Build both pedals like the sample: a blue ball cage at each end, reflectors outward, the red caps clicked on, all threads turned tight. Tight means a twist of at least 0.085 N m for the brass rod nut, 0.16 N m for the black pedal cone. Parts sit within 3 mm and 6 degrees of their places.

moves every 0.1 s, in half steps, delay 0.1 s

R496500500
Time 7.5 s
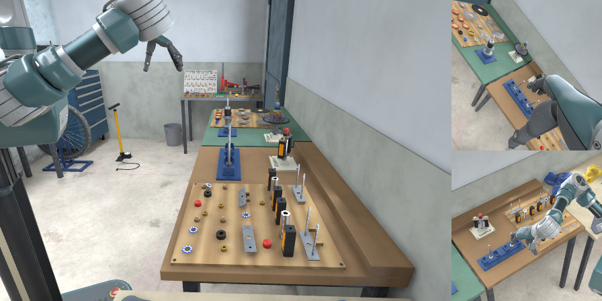C523 R442524492501600500593499536096t515488623i521606624m504606625r487607622l472604602e453488409

R498494500
R498480500e500482500
R498462500e500464500
R496452502e500454500
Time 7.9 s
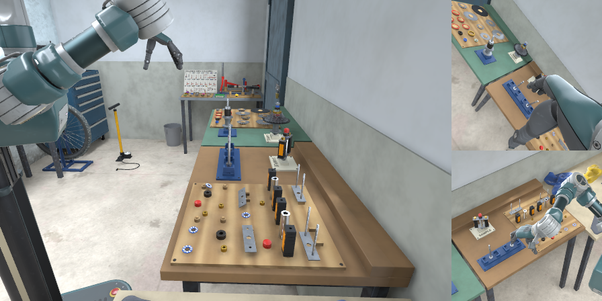C523 R442521492501600500593499536096t515488623i521606624m504606625r487607622l472604602e453487409

R496454502e500456502
R496462502e502460502
R498478500e504474500
Re502492500
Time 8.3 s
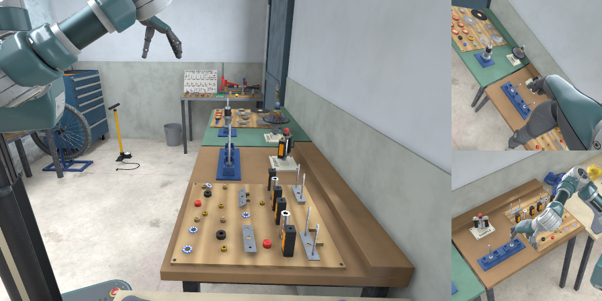C523 R442513492501600500593499536096t515488623i521606624m504606625r487607622l472604602e453477409

hold
R496498500
hold
hold
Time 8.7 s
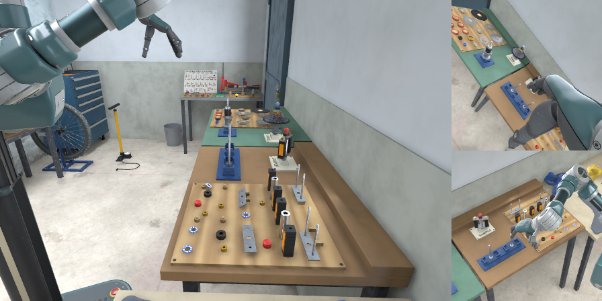C523 R442512492501600500593499536096t515488623i521606624m504606625r487607622l472604602e453476409

B502503497
B509510487
B518520474
B527529461
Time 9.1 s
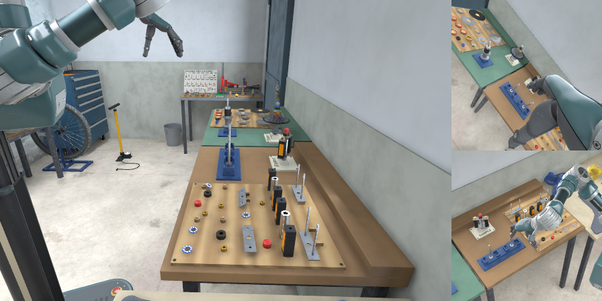C523 R444512492501600500594499534096t515488623i521606624m504606625r487607622l472604602e454476409

B535537452
B541543444
B545547438
B546548435
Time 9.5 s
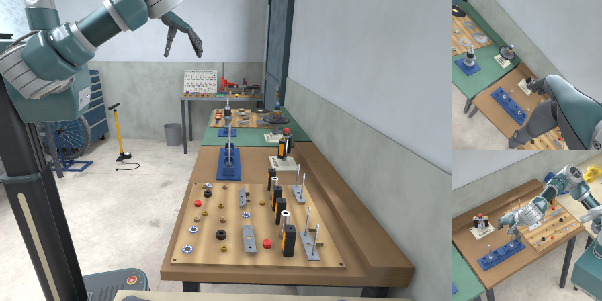C523 R463512500501600500598499520096t515488623i521606624m504606625r487607622l472604602e459476415

B546546436
B543544440
B538539446
B531533455
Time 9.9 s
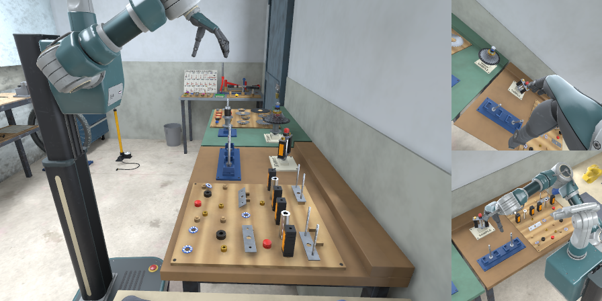C523 R487513503500600500600500502096t515488623i521606624m504606625r487607622l472604602e468476420

B524525466
B515517478
B506507490
hold
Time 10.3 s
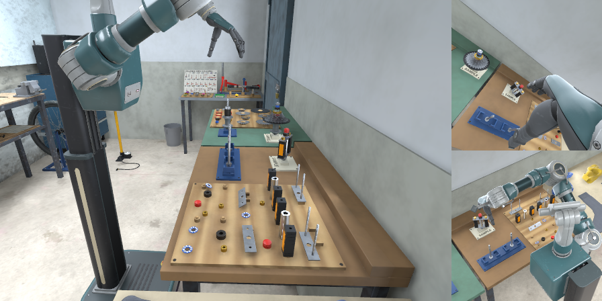C523 R499513503500600500600500493096t515488623i521606624m504606625r487607622l472604602e473476422

hold
hold
hold
hold
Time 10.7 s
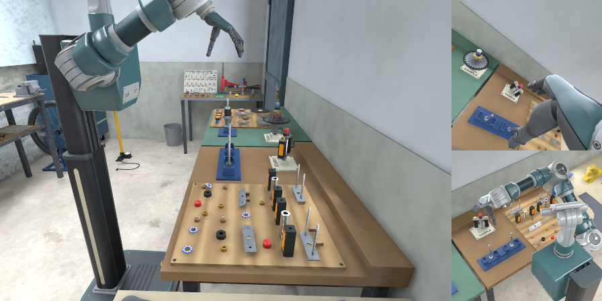C523 R498512502501600500600499493096t515488623i521606624m504606625r487607622l472604602e473476422

hold
hold
hold
hold
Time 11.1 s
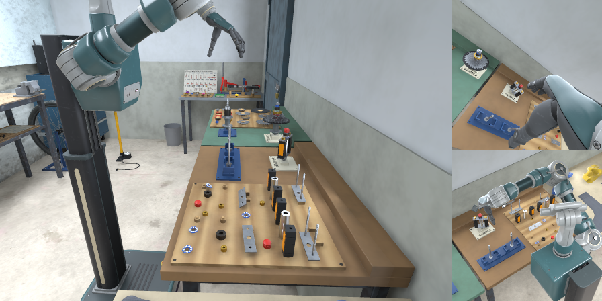C523 R498512503501600500600499493096t515488623i521606624m504606625r487607622l472604602e473476422

hold
E503505
E511516
E517526
E516524
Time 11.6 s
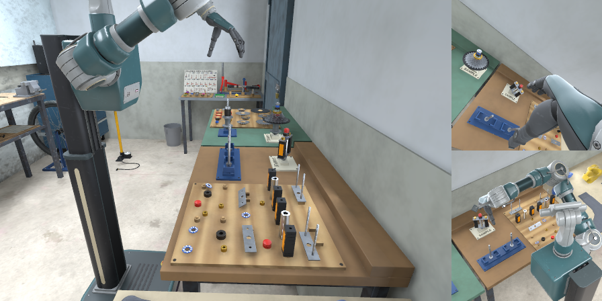C523 R498512503501600500600499493096t515488623i521606624m504606625r487607622l472604602e473476422

hold
hold
hold
hold
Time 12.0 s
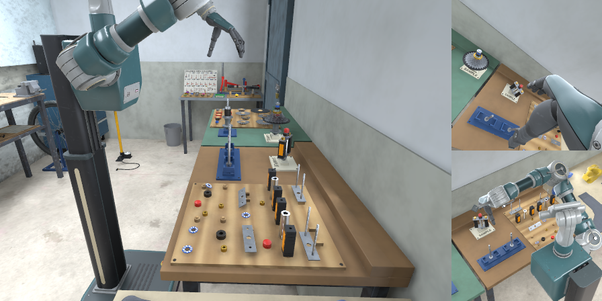C523 R498512503501600500600499493096t515488623i521606624m504606625r487607622l472604602e473476422

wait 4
R495504503503502503500
R493508503508504507500e500504491
R489512505513504514500e500504487
R485514507517506518500e501504482
